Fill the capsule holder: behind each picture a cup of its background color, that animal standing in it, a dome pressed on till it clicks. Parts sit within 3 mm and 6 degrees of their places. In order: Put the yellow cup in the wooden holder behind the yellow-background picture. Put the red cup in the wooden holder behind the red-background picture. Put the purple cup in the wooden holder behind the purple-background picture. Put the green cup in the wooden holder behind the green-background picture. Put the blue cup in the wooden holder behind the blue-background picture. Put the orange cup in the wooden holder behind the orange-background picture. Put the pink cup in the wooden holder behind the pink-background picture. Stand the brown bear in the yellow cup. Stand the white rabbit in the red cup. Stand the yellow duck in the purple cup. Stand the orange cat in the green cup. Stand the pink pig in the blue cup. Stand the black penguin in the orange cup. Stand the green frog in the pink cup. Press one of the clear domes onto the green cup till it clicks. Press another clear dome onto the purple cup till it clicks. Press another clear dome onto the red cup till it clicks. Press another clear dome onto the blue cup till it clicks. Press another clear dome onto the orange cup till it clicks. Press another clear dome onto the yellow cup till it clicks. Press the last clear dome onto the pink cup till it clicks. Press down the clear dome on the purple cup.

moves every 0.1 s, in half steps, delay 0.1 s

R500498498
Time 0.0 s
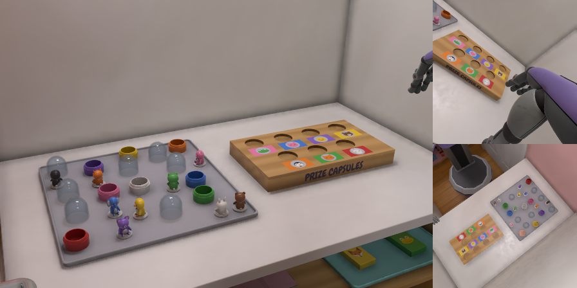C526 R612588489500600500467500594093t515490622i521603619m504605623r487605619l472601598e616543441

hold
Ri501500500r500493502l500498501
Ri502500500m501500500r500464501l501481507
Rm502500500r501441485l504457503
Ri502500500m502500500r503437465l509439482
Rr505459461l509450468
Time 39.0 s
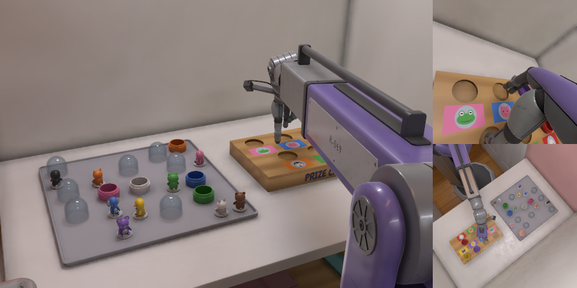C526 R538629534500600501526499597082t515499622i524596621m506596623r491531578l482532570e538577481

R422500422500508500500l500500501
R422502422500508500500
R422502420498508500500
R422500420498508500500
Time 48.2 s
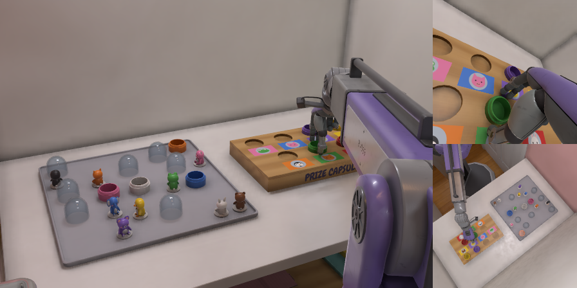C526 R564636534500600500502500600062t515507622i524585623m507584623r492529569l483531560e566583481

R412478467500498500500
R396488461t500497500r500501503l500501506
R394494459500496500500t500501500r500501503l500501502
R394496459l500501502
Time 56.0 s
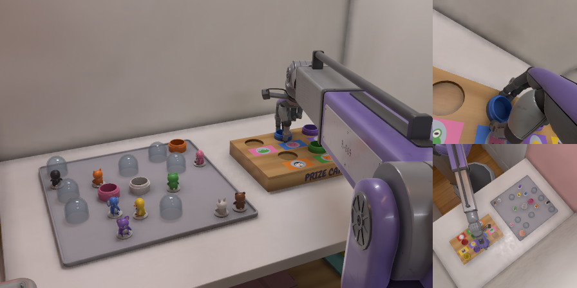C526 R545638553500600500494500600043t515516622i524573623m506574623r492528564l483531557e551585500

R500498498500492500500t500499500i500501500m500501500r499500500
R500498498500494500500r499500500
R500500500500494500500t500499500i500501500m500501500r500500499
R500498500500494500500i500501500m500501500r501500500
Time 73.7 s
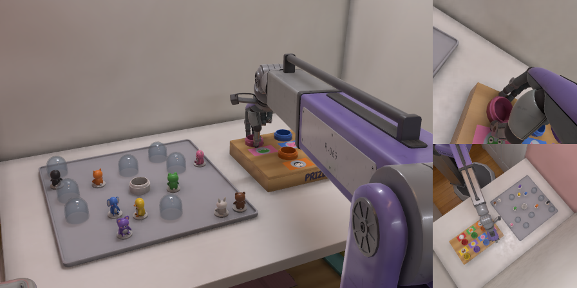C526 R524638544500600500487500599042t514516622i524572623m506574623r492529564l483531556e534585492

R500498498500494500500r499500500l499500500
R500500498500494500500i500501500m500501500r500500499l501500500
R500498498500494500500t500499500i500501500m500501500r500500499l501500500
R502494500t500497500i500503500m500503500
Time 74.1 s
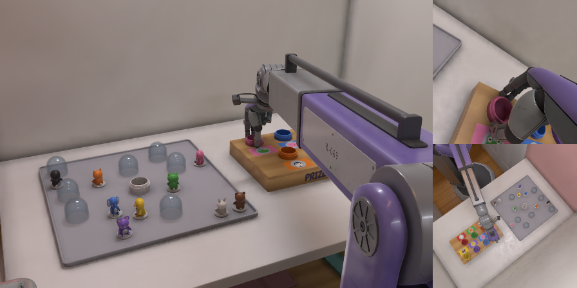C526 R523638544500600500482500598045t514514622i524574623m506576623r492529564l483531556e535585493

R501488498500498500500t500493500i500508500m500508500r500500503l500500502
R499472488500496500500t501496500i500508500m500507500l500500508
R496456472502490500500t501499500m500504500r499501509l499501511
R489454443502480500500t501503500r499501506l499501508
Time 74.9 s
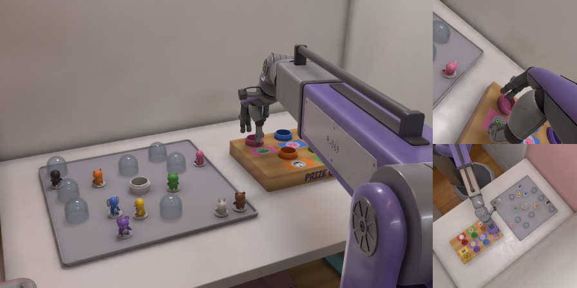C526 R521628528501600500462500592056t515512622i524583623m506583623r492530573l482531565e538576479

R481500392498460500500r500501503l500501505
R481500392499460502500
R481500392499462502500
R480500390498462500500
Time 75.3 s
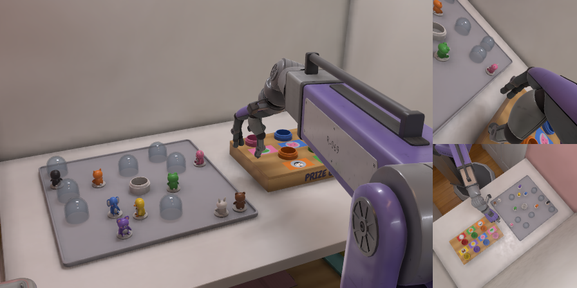C526 R517628507500600501439500579056t515512622i524583623m506583623r492531577l482532569e540576462

R481502393498462500500
R483508401498464500500
R483514411498468500500
R487522437498476500500
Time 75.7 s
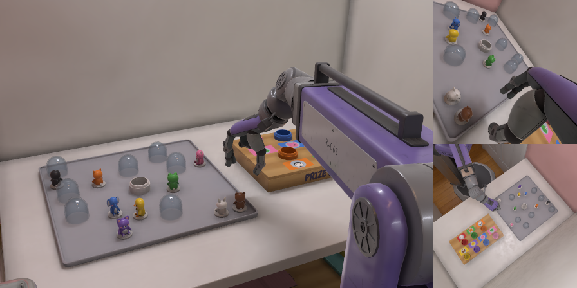C526 R513628485500600501420500561056t515512622i524583623m506583623r492531578l482533570e541576446

R494524464498486500500
R499516488
hold
hold
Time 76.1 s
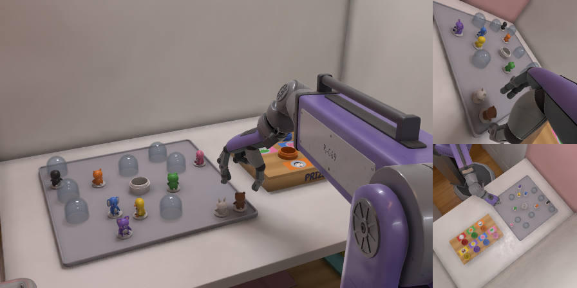C526 R511632476500600501414500551056t515512622i524583623m506583623r492531578l482533570e541579440

hold
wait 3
R501500498
hold
R500500500
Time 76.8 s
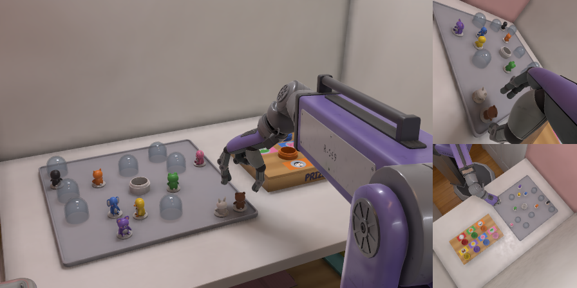C526 R512633476500600500414500551056t515512622i524583623m506583623r492531578l482533570e541579441

hold
hold
R500514500t500503500i500497500m500496500
R500530500t500507500i500494500m500493500
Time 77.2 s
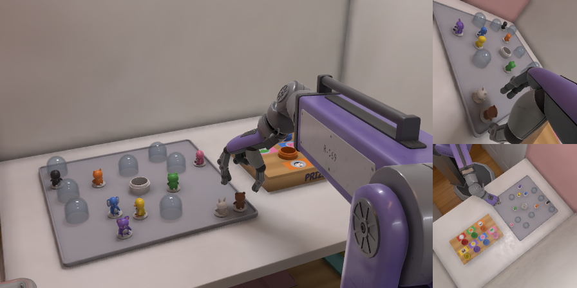C526 R512633476500600500414500551056t515512622i524583623m506583623r492531578l482533570e541579441

R498538500t500510500i500491500m500490500
R498536500t500510500i500489500m500489500
R500526500i500489500m500489500
R502514500t500504500i500489500m500488500
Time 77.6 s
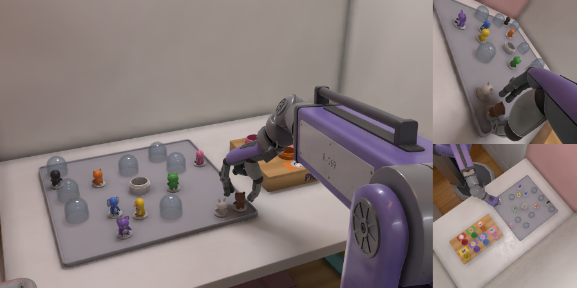C526 R511640477500600500414500551035t515522622i524572623m506572623r492531578l482533570e541585441

R500506500t500504500i500489499m500488500
Rt500506500i500493499m500494500
Rt500509500i500495499m500495500
Rt500511500
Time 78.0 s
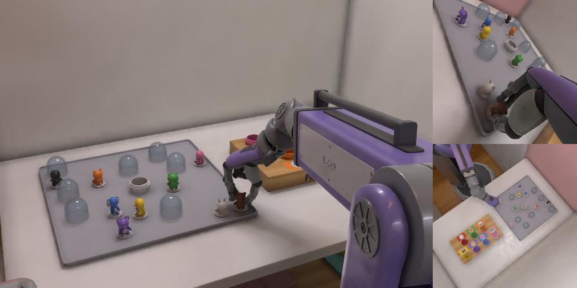C526 R511642477500600500414500551018t515527622i524561622m506560623r492531578l482533570e541587441

Rt500501500i499502501m500499500
Rt500504498i499500500m500496498r500500498l501500499
Rt500504497i499498499m500495497r500499496l501499496
R502496500t500507498m500493498
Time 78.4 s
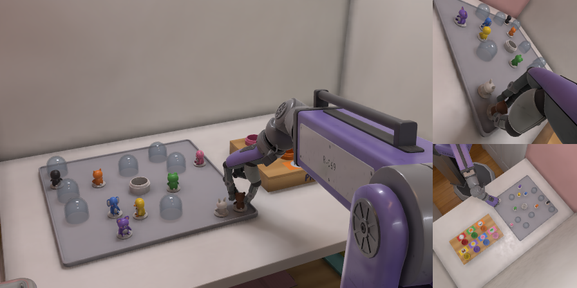C526 R511642477500600500414500551016t515530622i524562623m506560624r492531578l482533570e541587441

R502482500t500506499i500498500r500499496l501499496
R502466501m500495499r500499496l501499497
R509444512500504500500r500499496
R523430529500510500500
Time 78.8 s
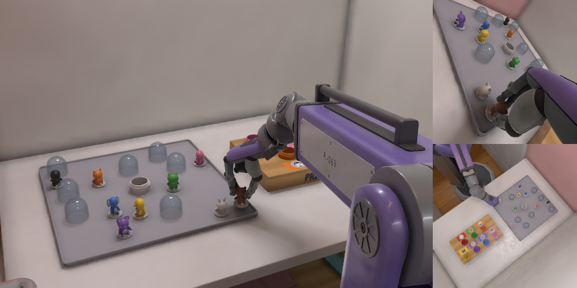C526 R512637477500600500414500551015t515529623i524561623m506559624r492530573l483531565e541584441

R541436552500518500500
R558454571500522500500
R567476583500526500500t501508498m499494498r500500497l501500499
R570488586500528500500m499494497
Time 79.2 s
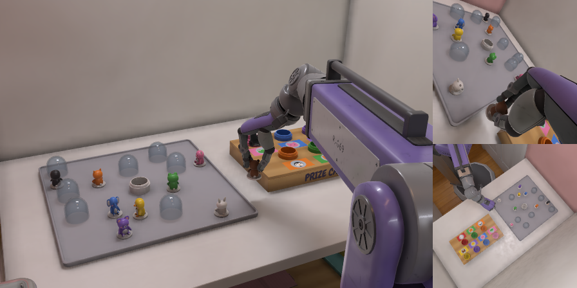C526 R521626489500600500421500562015t515529623i524561623m507559624r492529572l483531564e546574448

R570498586500528500500l501500499
R572498588500528500500m500494497r499500497l501500499
R572498588502530500500
R570498586501530498500
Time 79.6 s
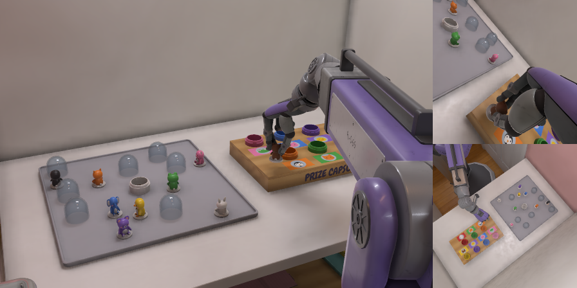C526 R535625506499600499435500576015t516530623i524561623m506558623r492529569l483531562e555573461

R570498586501530498500
R570498588501528498500
R570498588502528500500
R570498588502528500500t499508498r500500498
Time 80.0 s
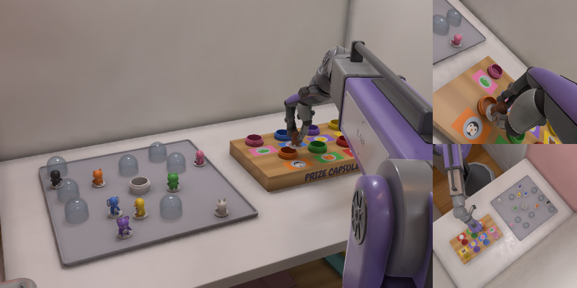C526 R550625524500600499452501588015t516530623i524561623m506558623r492529569l483531561e564573475

R570498588502530500500
R570498586501530498500
R570498586501530498500
R570498586501528498500
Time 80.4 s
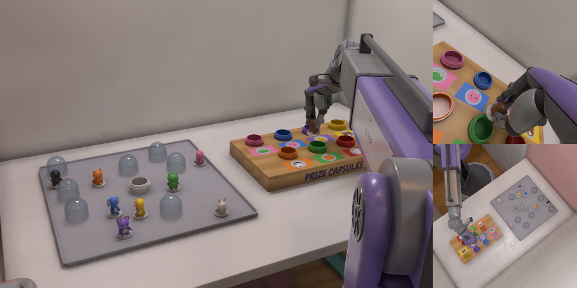C526 R564625542499600499471501596015t516530623i524561623m506558623r492529569l483530561e572573490

R570498586502528500500
R570498586502528500500
R562502580501526498500
R556504571501524498500
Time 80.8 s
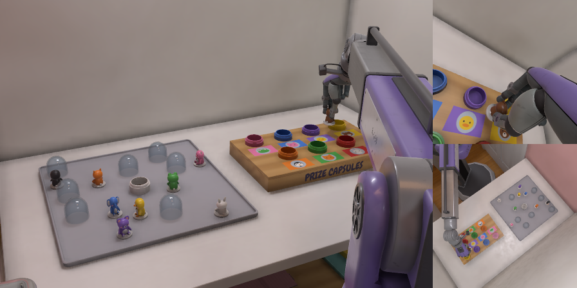C526 R579624560499600499490501599015t516530623i524561623m506558623r492529569l483530561e581573506

R541508552501518498500
R526508531502512500500
R509506512
Rt499506498i500499500m500495498r500500499
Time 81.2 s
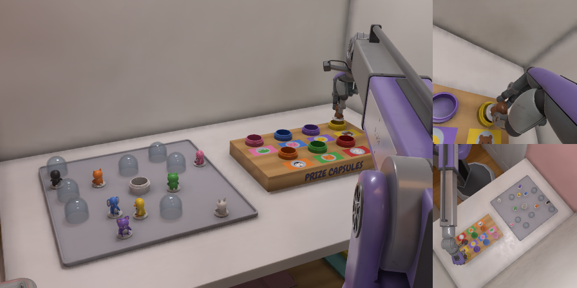C526 R587626570499600499501501600015t516530623i524561623m506558623r492529569l483530561e586574517

R498498499501500498500r500501500l501501502
hold
hold
R498506500
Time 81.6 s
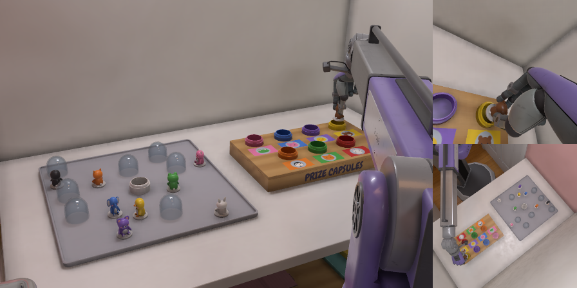C526 R587626570500600500501500600015t515529622i524561623m507558624r492530570l483531562e585575517

R498514500
R498522500
R498526499
R498524499
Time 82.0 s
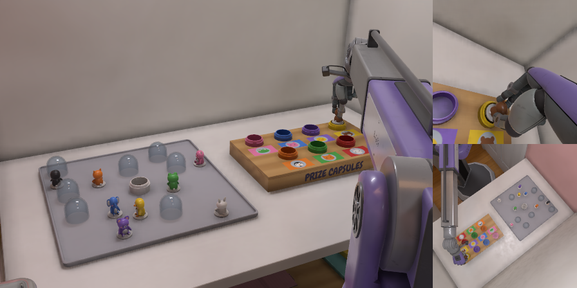C526 R586630570500600500501500600015t515529622i524561623m507558624r492530570l483531562e585577518

R500520498
R500510498
hold
hold
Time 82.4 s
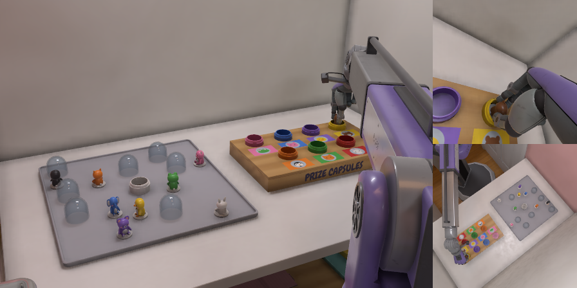C526 R586634570500600500501500600015t515529622i524561623m507558624r492530570l483531562e585581518

hold
hold
hold
R498496499
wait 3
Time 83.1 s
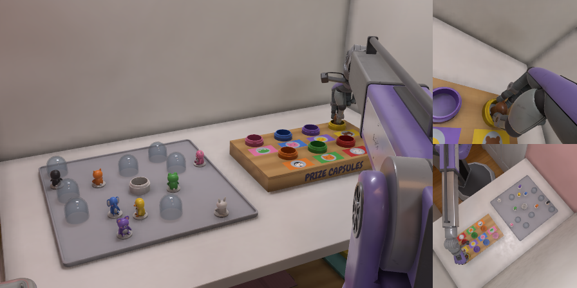C526 R586634570500600500501500600015t515529622i524561623m507558624r492530570l483531562e585581518

R499498496500502500500t500504499i499500500m500497499r499500500l500500501
R499498496500504500500t501500500i500501500m500499500r500500499l501500500
R498496499500506500500t500499500m500501500r501500500l501500500
R500496498500508500500r501500500l501500500
R500498498500508500500t499499499i500501500m500501499
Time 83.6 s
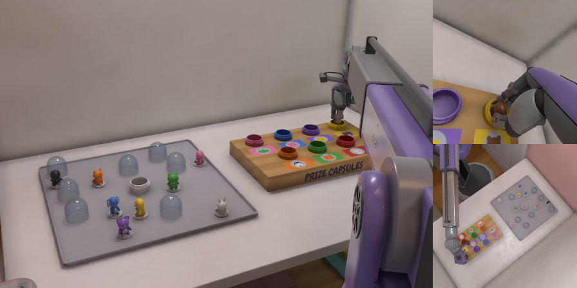C526 R586633570500600500504500600018t516528623i524561623m507560624r493530570l483531562e584581518

R500498498500506500500t500499500i500502501m500502500r499500500
R500494498t500495500i500505501m500505500l500500501
R500486498t500493500i500509500m500511500r499500503l500500503
R494466493t500491499i500512500m500513499l499501506
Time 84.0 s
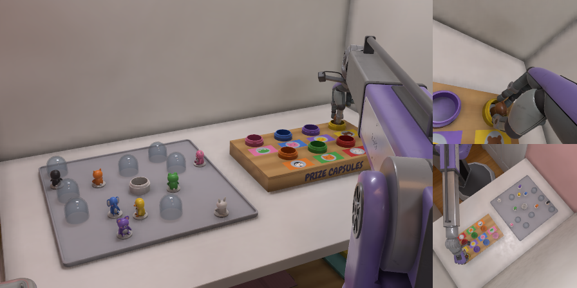C526 R586633570500600500508500600023t515525622i524565623m507563624r492530571l483531562e583581517

R486448485500502500500t500491500i500513500m500513500r499501503l499501506
R466444461500508500500t500490499i500511499m500512499r499501503l500501505
R446452437500512500500t500491500i500509499m500510500r500501503
R432470419500514500500t500495500
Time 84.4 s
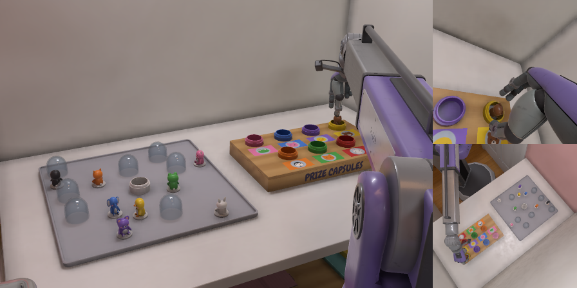C526 R582624565500600500511500599049t515515622i524579623m507579623r491531576l482532568e580574514

R428492414500516500500t500499500r500500502l500501502
R424504411500516500500
R424506411500516500500
R424508411498516500500
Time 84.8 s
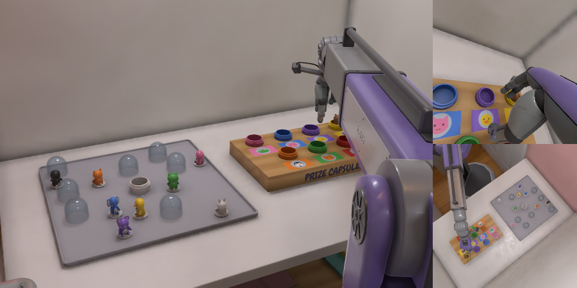C526 R567622548500600501522499597056t515512622i524583623m507583623r491531578l482532570e565571497

R424510411498516500500
R424510411498516500500
R424508413498514500500
R424508413498514500500
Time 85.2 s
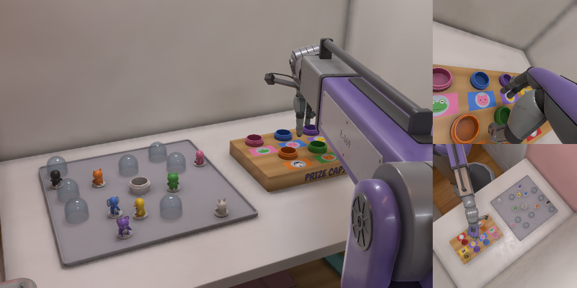C526 R552624530500600501533499594056t515512622i524583623m507583623r491531578l481532570e549573479

R424508411498516500500
R424508411500516500500
R424508411498516500500
R424508413498516500500
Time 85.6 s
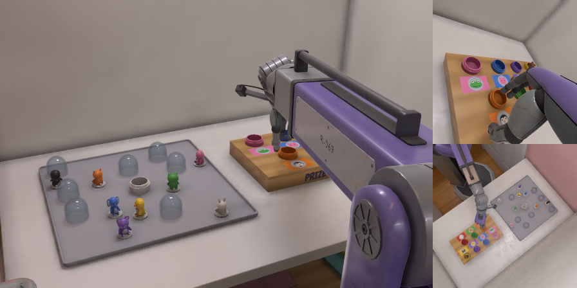C526 R536626512500600501544499590056t515512622i524583623m507583623r491531578l481532570e534574462

R424510413498516499500
R424510413498516499500
R424508413498516500500
R424508413499514502500
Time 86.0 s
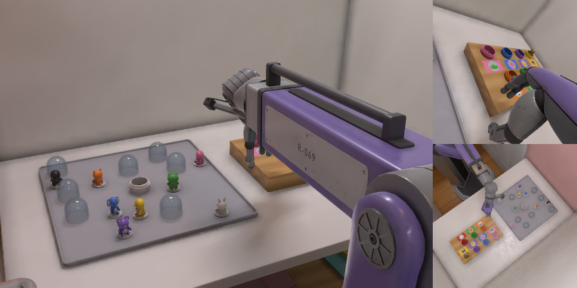C526 R521628494501600501554499584056t515512622i524583623m507583623r491531578l481532570e519576447

R426510413498514500500
R429512418498514500500
R436514429498514500500
R453514447498510500500
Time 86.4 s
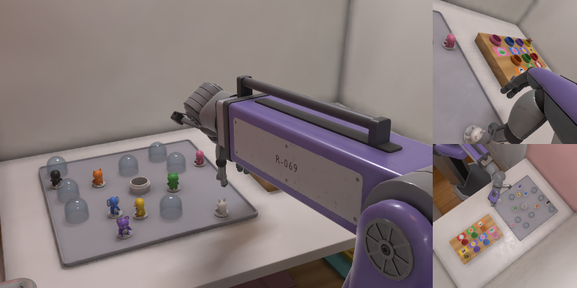C526 R507630477500600501562499578056t515512622i524583623m507583623r491531578l481532570e506577433

R470514468498506500500
R487510487
hold
R500500498
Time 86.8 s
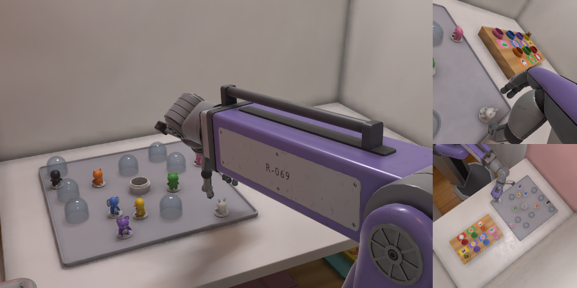C526 R501632471500600501565499576056t515512622i524583623m507583623r491531578l481532570e500579427

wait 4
R502500501
hold
hold
R502500500
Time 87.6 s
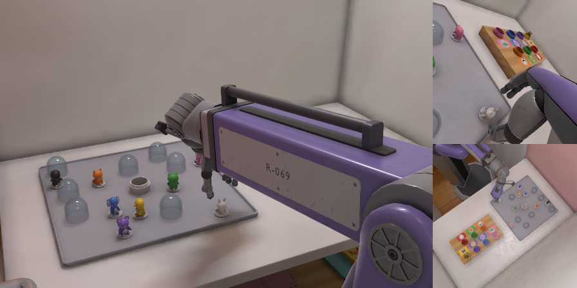C526 R501633471500600500565500576056t515512622i524583623m507583623r491531578l481532570e500579427

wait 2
R500516502t500502500i500496500m500496500
R500532502t500506500i500493500m500493500
R500540502t500509500i500490500m500490500
R500536500t500510500i500489500m500489500
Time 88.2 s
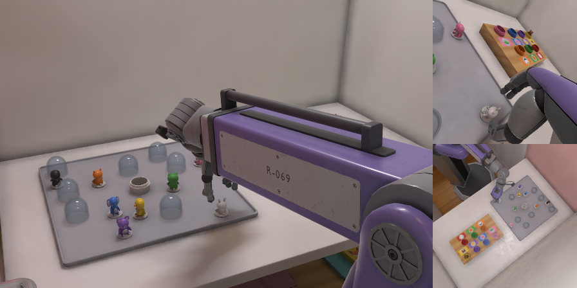C526 R501636472500600500565500576051t515514622i524580623m507580623r491531578l481532570e500582427

R502526500i500488500m500488500
R502516500t500505500i500488500m500488500
Rt499504500i500489499m500488500
Rt499506500i500494499m500494499
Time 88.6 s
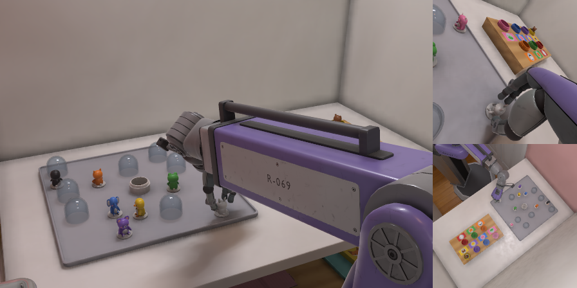C526 R501642472500600500565500576028t516523622i524566623m507566623r491531578l481532570e500587428

R500498500t500509500i500496499m500495499
Rt500511500m500498500
Rt500504500m499500500
Rt500498500i500500501
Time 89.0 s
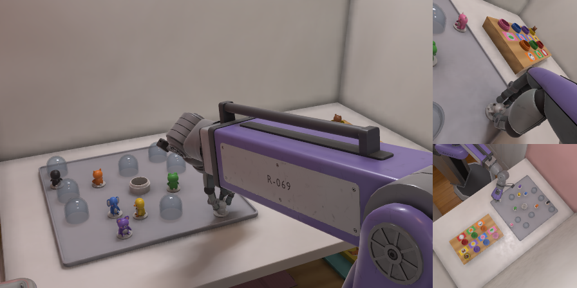C526 R501642472500600500565500576015t515530622i524559622m507560623r491531578l481532570e500587428

Rt500504499i499503501m500496499r500500499
R500498500t500509497i499502500m500495498r500499497l501499498
R502484501r500499496l502499496
R507468504t500507498i500499500r500499496
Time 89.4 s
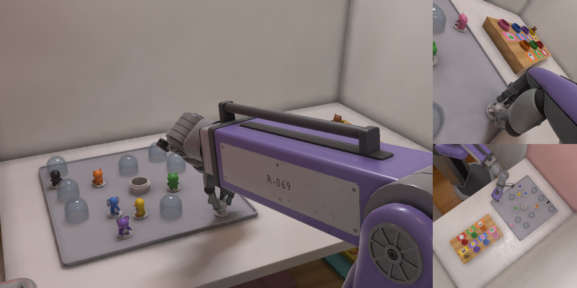C526 R501642472500600500565500576013t515532622i523561623m506559623r491531578l482532570e500587428

R523448517498496500500t500503500r500499496l501499496
R541438536500492500500r500499496l501500497
R564448553500488500500t500503499r500499496
R579466564500486500500t500505498i500497499m500496499
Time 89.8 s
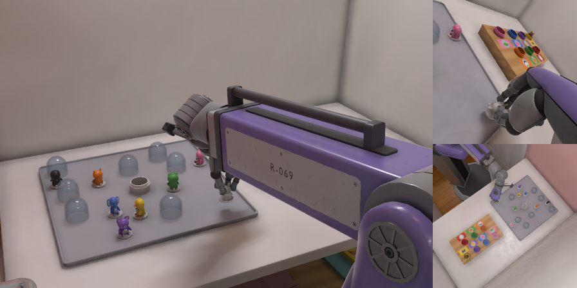C526 R505633475500600500563500578011t515534622i524562623m506559622r492530573l483531565e504579430

R584480569500484500500r500500497
R586486570502484500500t500506498r500500497l501500499
R587490572502484500500
R589492574502484500500i499498500r500500497l501500499
